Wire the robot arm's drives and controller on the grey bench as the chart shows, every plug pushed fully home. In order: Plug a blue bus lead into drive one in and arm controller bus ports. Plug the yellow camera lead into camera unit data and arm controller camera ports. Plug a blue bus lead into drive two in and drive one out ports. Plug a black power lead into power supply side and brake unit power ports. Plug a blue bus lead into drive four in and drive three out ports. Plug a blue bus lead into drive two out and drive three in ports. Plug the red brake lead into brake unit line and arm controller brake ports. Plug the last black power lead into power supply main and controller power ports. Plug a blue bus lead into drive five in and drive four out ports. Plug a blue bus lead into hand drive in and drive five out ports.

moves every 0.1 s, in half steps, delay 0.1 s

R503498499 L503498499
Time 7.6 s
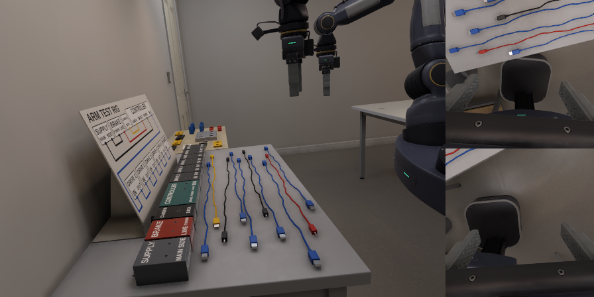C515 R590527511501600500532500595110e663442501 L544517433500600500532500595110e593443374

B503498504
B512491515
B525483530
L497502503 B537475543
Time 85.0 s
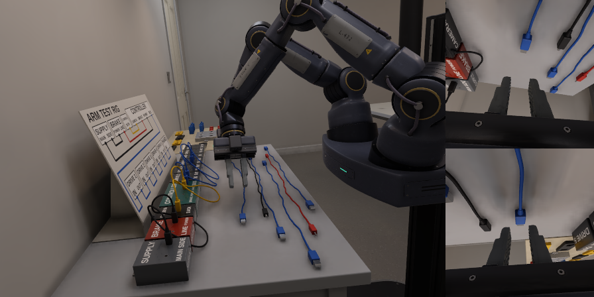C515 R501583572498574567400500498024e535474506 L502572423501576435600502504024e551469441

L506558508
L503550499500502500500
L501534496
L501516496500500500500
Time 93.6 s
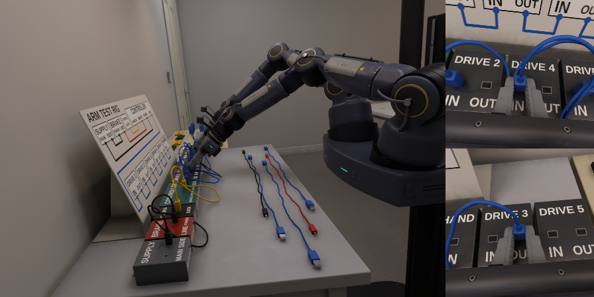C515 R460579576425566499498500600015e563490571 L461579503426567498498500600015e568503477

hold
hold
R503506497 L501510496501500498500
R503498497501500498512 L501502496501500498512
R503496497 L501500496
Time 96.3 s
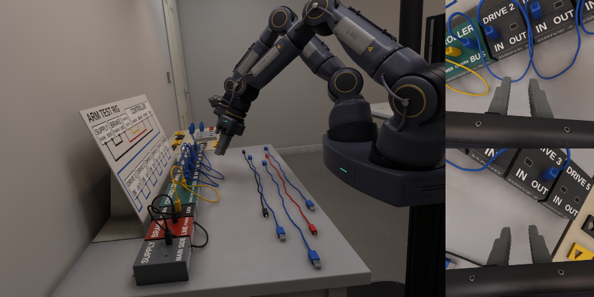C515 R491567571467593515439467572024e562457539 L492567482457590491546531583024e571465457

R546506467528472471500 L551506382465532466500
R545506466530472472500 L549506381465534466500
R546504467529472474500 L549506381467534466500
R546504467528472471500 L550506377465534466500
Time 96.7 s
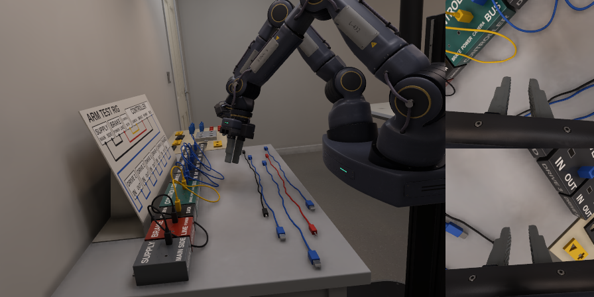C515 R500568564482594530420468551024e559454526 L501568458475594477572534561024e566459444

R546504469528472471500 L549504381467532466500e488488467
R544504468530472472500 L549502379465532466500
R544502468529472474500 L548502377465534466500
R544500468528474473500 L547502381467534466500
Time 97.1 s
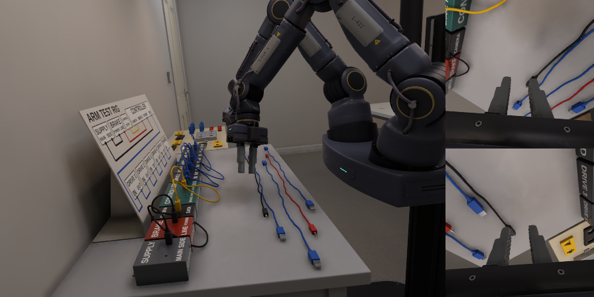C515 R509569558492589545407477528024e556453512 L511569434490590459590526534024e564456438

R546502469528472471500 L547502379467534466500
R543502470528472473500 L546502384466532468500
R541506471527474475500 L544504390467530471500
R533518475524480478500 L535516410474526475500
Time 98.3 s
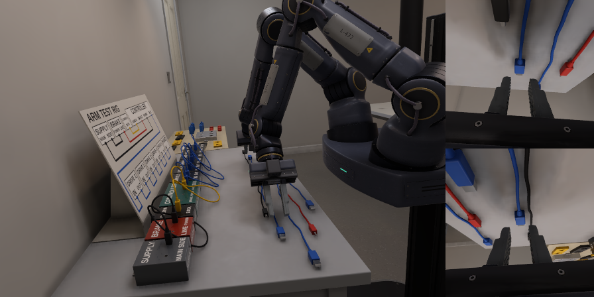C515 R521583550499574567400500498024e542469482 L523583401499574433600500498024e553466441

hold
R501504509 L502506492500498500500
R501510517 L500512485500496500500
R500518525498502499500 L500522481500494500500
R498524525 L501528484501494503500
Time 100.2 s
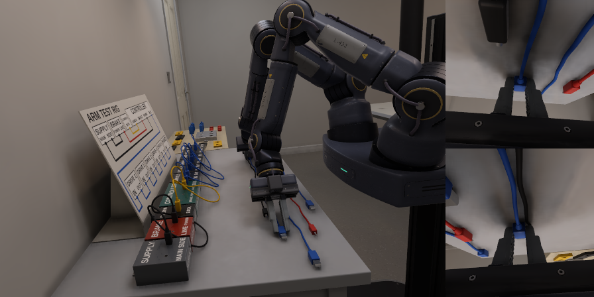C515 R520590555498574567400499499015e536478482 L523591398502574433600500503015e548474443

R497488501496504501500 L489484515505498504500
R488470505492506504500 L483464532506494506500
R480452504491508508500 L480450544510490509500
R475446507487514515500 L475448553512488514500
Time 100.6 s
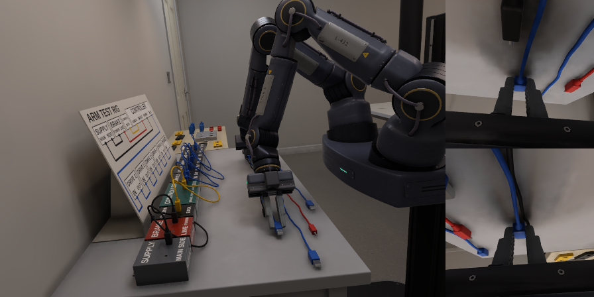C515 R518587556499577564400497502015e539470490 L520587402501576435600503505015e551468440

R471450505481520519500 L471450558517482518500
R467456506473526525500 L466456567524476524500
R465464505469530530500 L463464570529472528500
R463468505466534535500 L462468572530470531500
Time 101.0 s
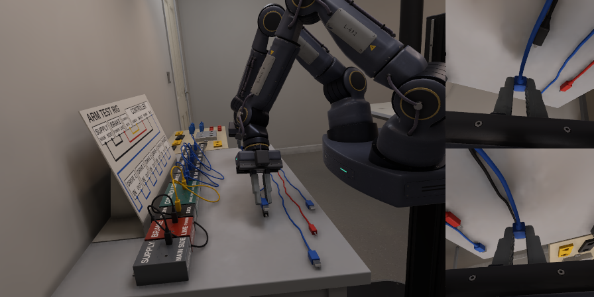C515 R511577557496585552403484519015e549458508 L514577415497585447597516520015e556461435

R461468502463538536500 L460468571531468533500
R461468504463536536500 L462468572533466534500
R461468504463536536500 L460468573533466534500
R461466504463536536500 L458466573533466534500
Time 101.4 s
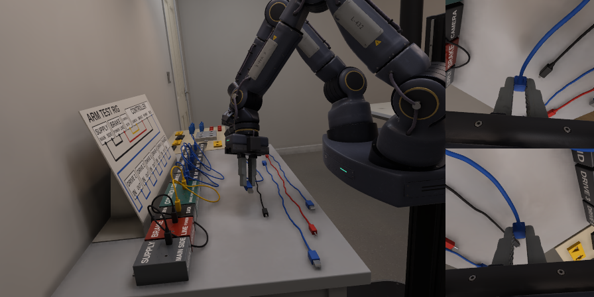C515 R503571558484594532418470548015e558453525 L506571430487593465583529547015e561456433

R461466504463538536500 L458466573533468534500
R458466505463536536500 L458466573533468534500
R456468505463536536500 L456468576535466536500
R451474507463536536500 L452474585535466536500
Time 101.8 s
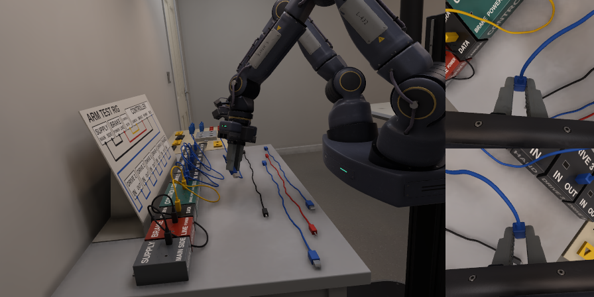C515 R495565559466593513442468575015e567453537 L497564446471594482561533572015e567454436

R451482509466534535500 L448482590535466536500
R445488514466532533500 L441488599536464537500
R443492515469532532500 L438492602536464539500
R441494515469532532500 L437494604536464539500
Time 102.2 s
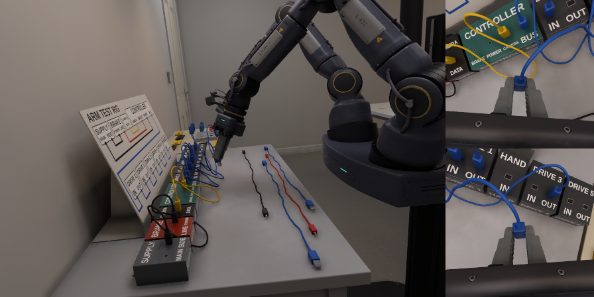C515 R484562562446584502469478593015e570458549 L485561465451587495533525591015e571460450

R441494513469530532500 L438494602536466539500
R445498514472528529500 L441500592533468534500
R448508511476524524500 L444510575526472529500
R452524506484516516500 L449526547519482521500
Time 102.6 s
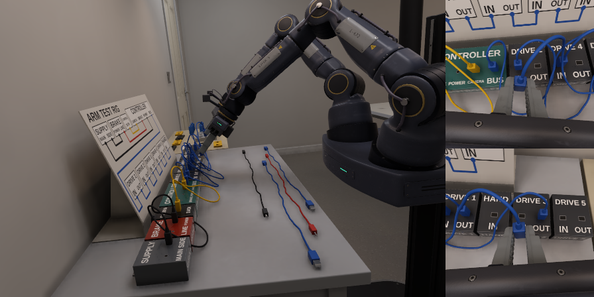C515 R472562565430572499493495600015e570468561 L472561485431573499506507600015e576476469

R455540502491508510500 L455540528511490512500
R463544497 L462544507
R472540497 L469540498
R482526496 L480528496
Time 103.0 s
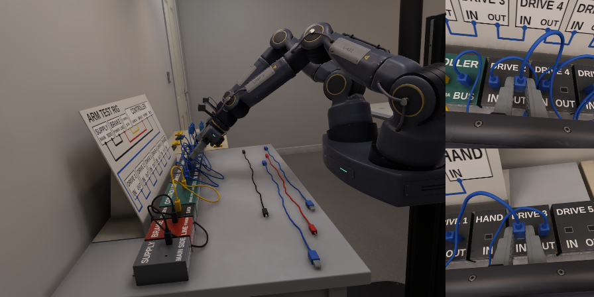C515 R463570566426567498498501600015e564479566 L463569491426568499498500600015e571489474

R490516499 L489516496
L497506497
hold
R501498498
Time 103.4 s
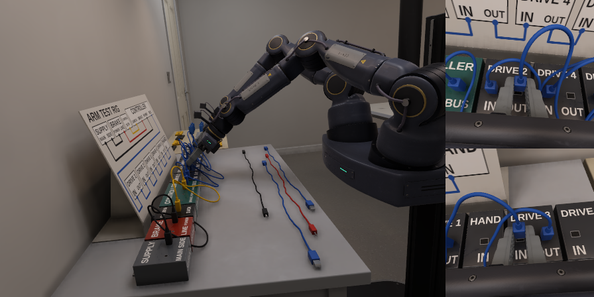C515 R460573566426567498498500600015e563481566 L461572491426568499499500600015e569491474

hold
hold
R501500496 L503502499
R502504494501502503500 L503506499
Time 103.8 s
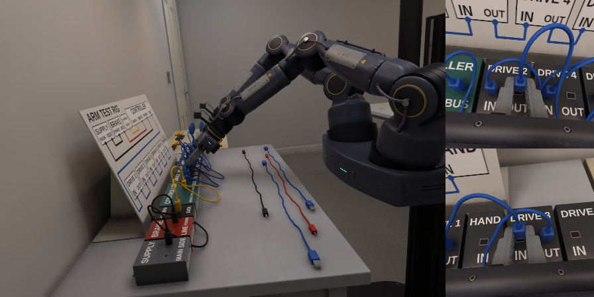C515 R460573566426567499498500600015e562481566 L461572491426568499499500600015e569491474

R502510494 L501512498
R501514496 L501516498501500503500
R501514498 L501518496
R503512499 L503514499
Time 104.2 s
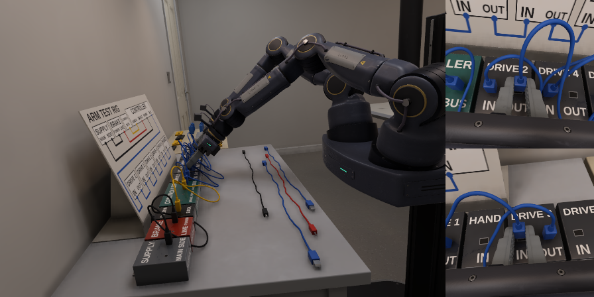C515 R460576565426567499499500600015e562484567 L461575491426567499499500600015e569494475

R503508499 L503510499
R501510498 L501510498
L501508498
hold
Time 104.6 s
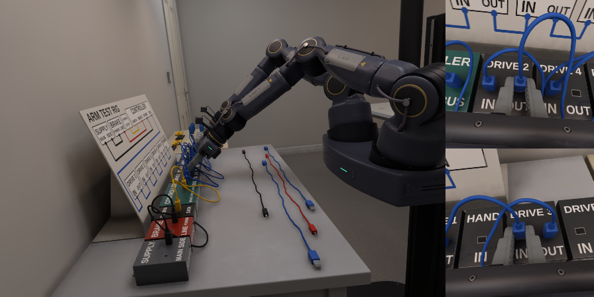C515 R460578565425566500499500600015e562485568 L461577490425567499499500600015e569495475

R501502498
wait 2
R501504498 L501506498501500498500
R501508498 L501510498
R501514498 L501514498
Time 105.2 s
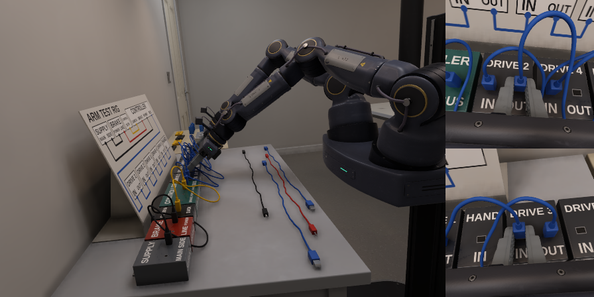C515 R460578565425566500499500600015e562486569 L461577490426567499499499600015e568495475

R501518498501500498500 L501518498499500497500
R501522498 L501522498
R501524498499498496500 L501526498
R501520498
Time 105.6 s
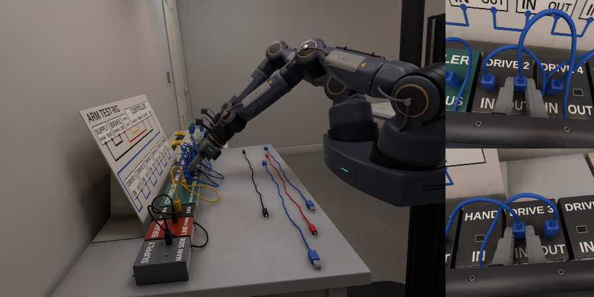C515 R460579565425566500499500600015e562487569 L461579490425567499499500600015e568497476

R501518498 L501518498
hold
hold
R501508498 L501508498
R501500498501500498512 L501500498501500498512
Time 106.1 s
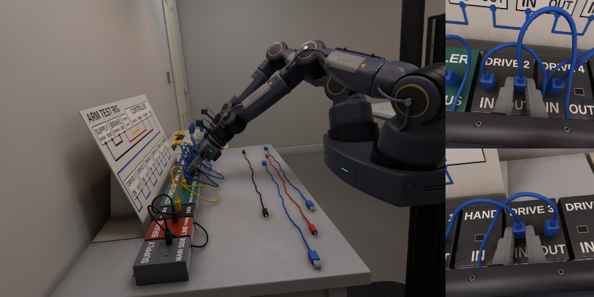C515 R460579565425566499499500600015e562487570 L461579490425567499499500600015e568497476

hold
R501498498
hold
L501498498
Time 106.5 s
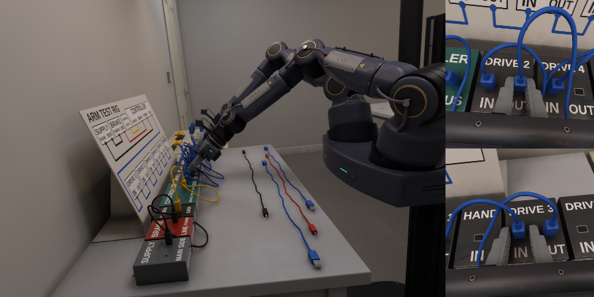C515 R460580565425566499499500600027e562487569 L461579491426567499499500600026e568496475

hold
hold
hold
hold
R509494497 L511494497
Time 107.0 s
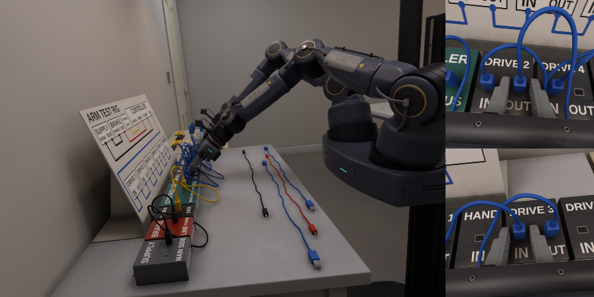C515 R460579565425567499499500600027e562486569 L461579491426567499499500600027e568496475

R520488498 L521488499
R536478499503498497500 L536478499498502499500
R544474500504496495500 L542474499497502497500
R532480498503496497500 L532480500
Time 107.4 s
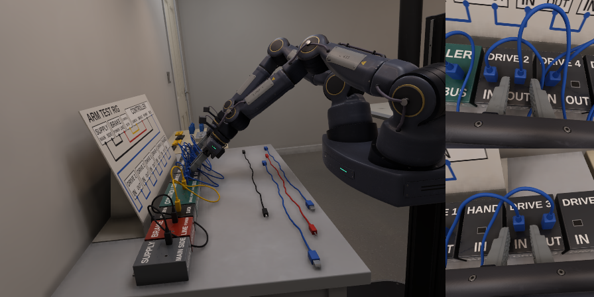C515 R466576565427568499497498600027e566481569 L467575491427568499500501600027e573491476

Le500486494
hold
Le485488487
R514490496506494494494 L515490499497506497494
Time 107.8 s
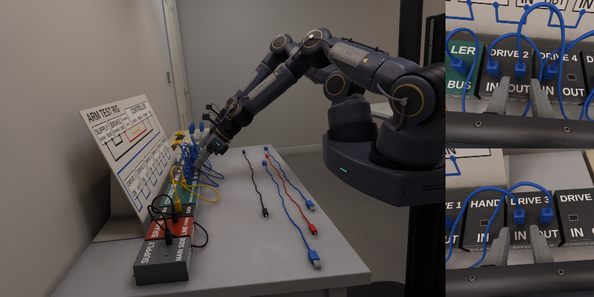C515 R467575565427568499497498600027e567480569 L468574491427568499500501600027e573489475

R537478497518482483500 L537476497491512489500
R554466496527474475500 L553466498483518482500
R561464499533468469500 L560462496480520479500
R566468498536466465500 L563468487474524475500
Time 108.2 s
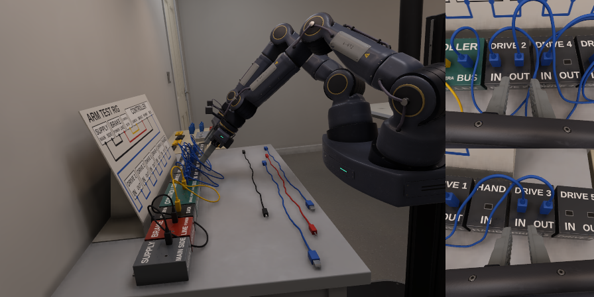C515 R477570565439579500479483596021e566467557 L477569491434575499511511599021e573476467

R566476496536466465500 L563478468473526472500
R569486489536466465500e490452419 L567488442470530469500
R571496483534468465500e487462424 L573498416469532465500
R573504477534468467500e487468429 L577504399465534464500
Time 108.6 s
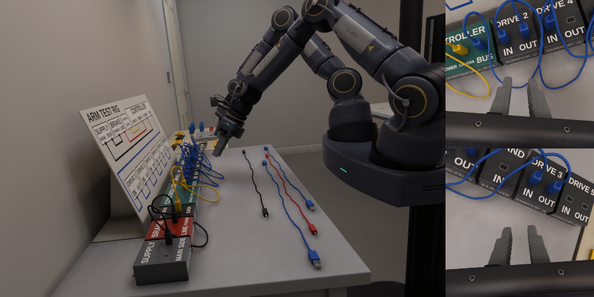C515 R490567563458590509452469582021e565456541 L490566480451587494535526590021e570463453

R574506478533468469500e489474431 L575508390464536463500
R573508477531468468500e489480431 L575510392465536464500
R573506477531468468500e487482429 L576508388466534462500
R570506478533470469500e486486426 L576508388465534464500
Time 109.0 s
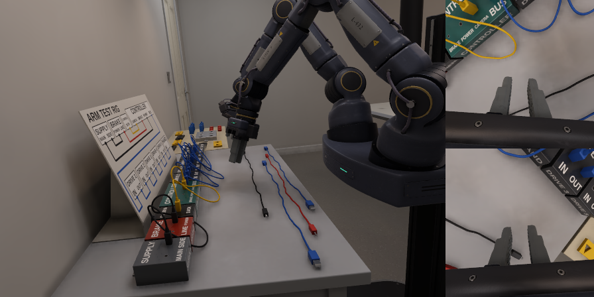C515 R504568559475594522428466561021e564451527 L505568459471594482563533570021e567455439

R572506479533470469500e484490419 L577508386464534463500
R572504479533470469500e483496415 L575506385464534463500
R570504478533468469500e481500408 L575504385464534463500
R570504478533468469500e479506401 L574504387465534464500
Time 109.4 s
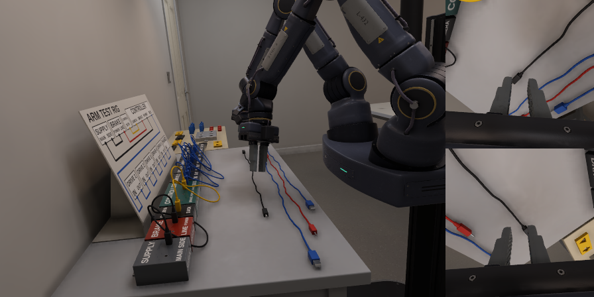C515 R519569555488591540410473535021e561449510 L520569436488592463585528544021e566452430

R570502478531468468500e480514393 L572504387465534464500
R570502478531470468500e482524385 L572504387465534464500
R567502480533470471500e484536379 L569504390465534466500
R560510484529474474500e479550382 L561510402468530469500
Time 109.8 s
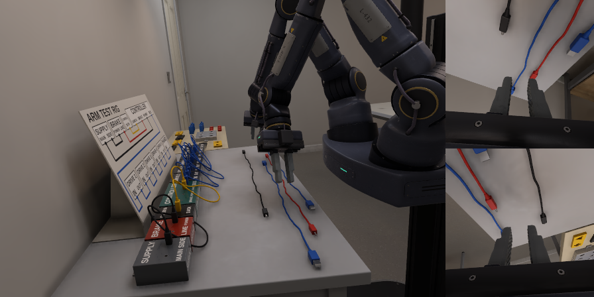C515 R532570551496581558401489510021e558454487 L534570413499583444598512516021e565451427

R546524488522480478500e470566392 L548522423474524475500
R532542493513488485500e458580409 L532540452484516484500
R516554497506494494500e453588430 L516554478492508493500
R509556499 L507554492e453546527
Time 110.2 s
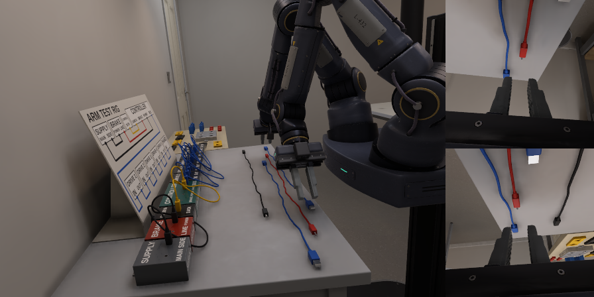C515 R539577549498574567400499498021e550469467 L541577402501575434600501502021e559458433

R504542499 L503542499e460536508
R503524499 L502524501e473522498
R503510499500500500500 L502510501e490510499
Le498504499
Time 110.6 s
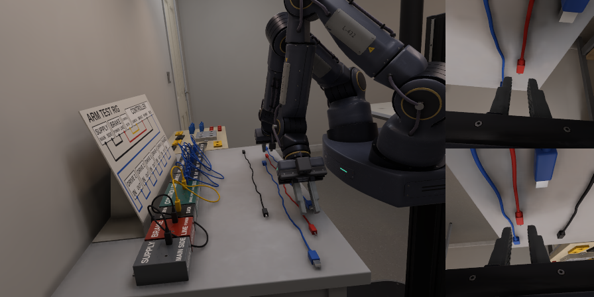C515 R539584549498574567400499498021e546479462 L541583401501574433600501502021e553463434

L502500501
hold
Le495500490
L502498501e486500477
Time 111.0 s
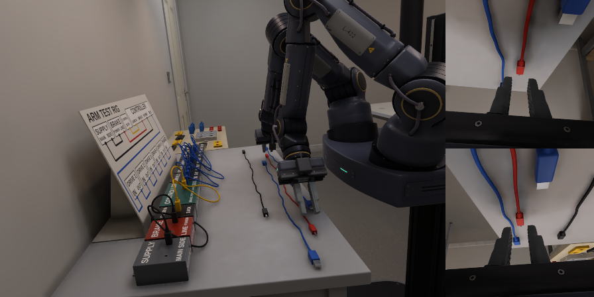C515 R539584549498574567400499498021e546478462 L541584402501575433600501502021e553463434

Le481502467
R501500503 L501502496
R501506511 L501508490e484508484
R500512521498500499500 L503514484499500497500e483514494
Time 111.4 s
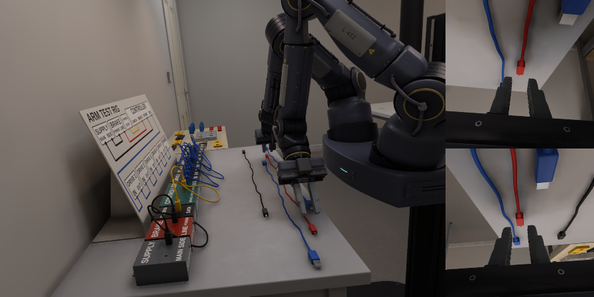C515 R539584550498574567400499498021e545480462 L541584401501575433600501502021e550463429

R500518527 L504522482
R500522525 L502528486
R501524515 L502526492
R502522507 L503522499
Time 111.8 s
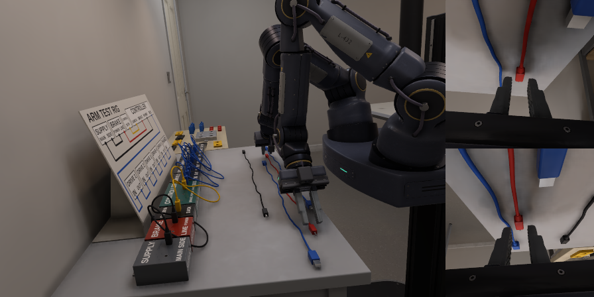C515 R539589555499575567400500498021e540488463 L541589398502574433600500502021e546468431

R502518501 L502516501
R501510498 L502510501
R501506498
R501506498498500499500
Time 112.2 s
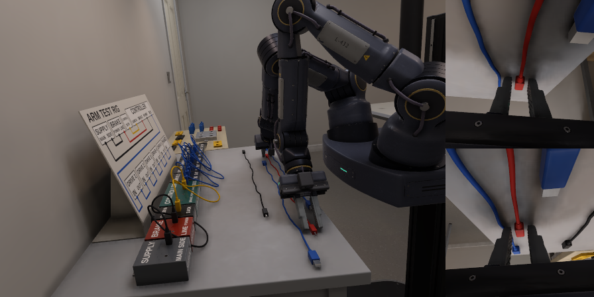C515 R539591555499574567400500498021e539491461 L541591398502574433600500502021e545470432

R501506498498500499479 L502502501502502501479
hold
hold
hold
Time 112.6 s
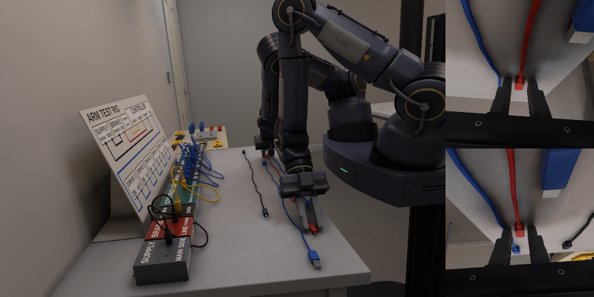C515 R539591555500574567400501498017e539490462 L541591398501574433600500501012e546470432

L503502499
L503502499500500500500
hold
hold
R499494491 L499496497502498501500
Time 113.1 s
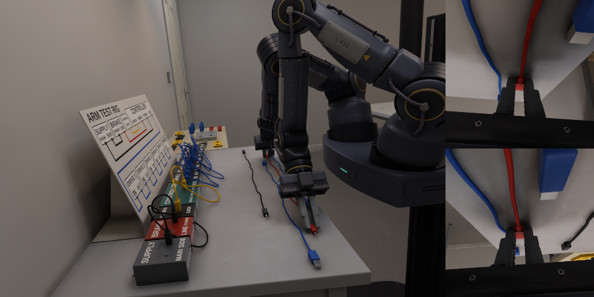C515 R538591555499574567400500498011e539491462 L541591398501574433600500502011e546470432

R493486481497502501500 L492486498503496503500
R484470465494506506500 L482470496504494506500
R475456452491508508500 L476458496508494509500
R468450441491510510500 L470452497511490512500
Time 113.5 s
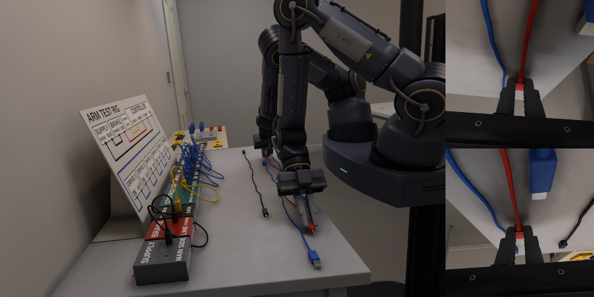C515 R536587550499576564400498501011e544475469 L539588398501576435600502505011e548464426

R465452434487512513500 L465452497512486514500
R460458422481520519500 L458456499519480521500
R456464414475526526500 L454462498527474528500
R452466409469530530500 L448464500531468533500
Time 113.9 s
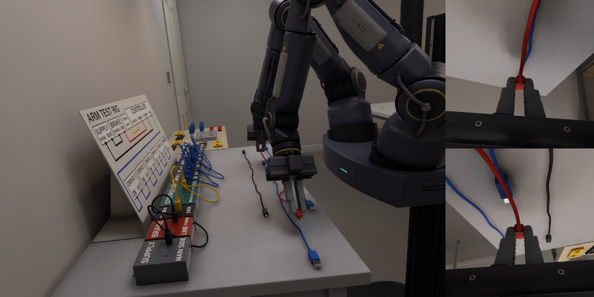C515 R528578535497583556402487513011e556457482 L531578398498583444598513517011e555455414

R451468404467532531500 L448466500535464536500
R449468404465534531500 L445466501536464537500
R446468401464534533500 L446466499536464537500
R447468403466532533500 L446466499535464536500
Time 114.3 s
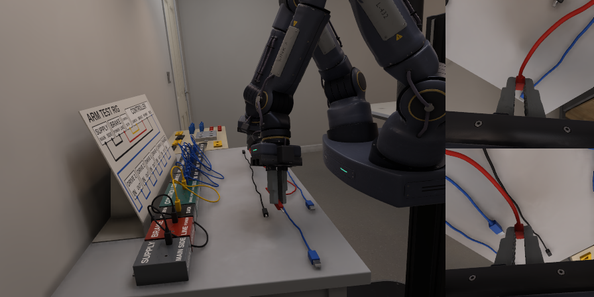C515 R518571516488592537413473540011e564449489 L519571397488593465584529546011e564449401

R445466403466534533500 L443464501536464539500
R446466401464534533500 L442464498536464539500
R445468403464534533500 L442464498535464536500
R443474397466532533500 L440470497533466536500
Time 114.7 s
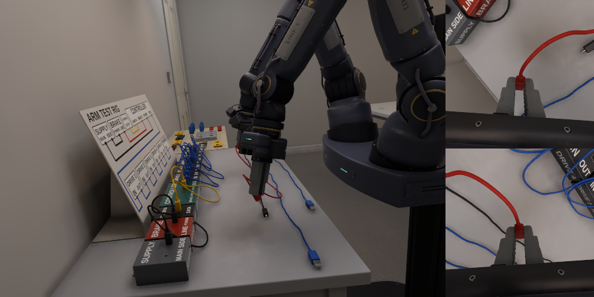C515 R506565496473594519433467566011e569447488 L507565397469594483560533573011e570446394

R441480395467532531500 L438478497531468533500
R440488392467530531500 L438486497530472531500
R436492391467530531500 L437492494527472528500
R435494389469530532500 L432494495526472529500
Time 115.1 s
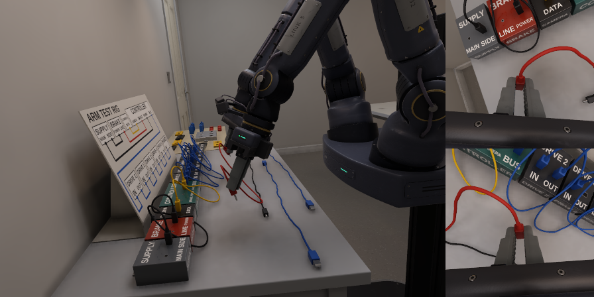C515 R493561474454589506457473586011e570450475 L494561396451587494535525590011e568447396

R436494391469530530500 L435496494526474529500
R437494389469532532500 L435492494526474529500
R438494394469530530500 L437494492525474527500
R438500404472526529500 L437500494523476526500
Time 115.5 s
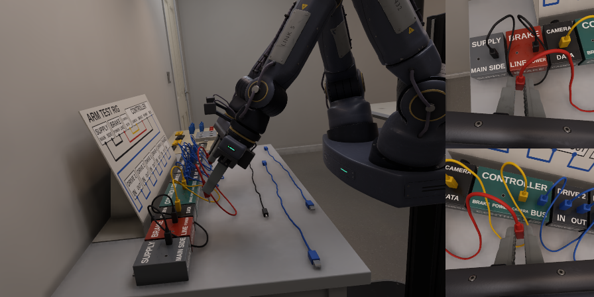C515 R480560451437578500483486598011e573462455 L481560395436577499513512598011e561451405

R440510420476522524500 L441510496520478523500
R448528447484516516500 L446526497514486515500
R457540471491508510500 L454540498508492509500
R465544493 L465544499
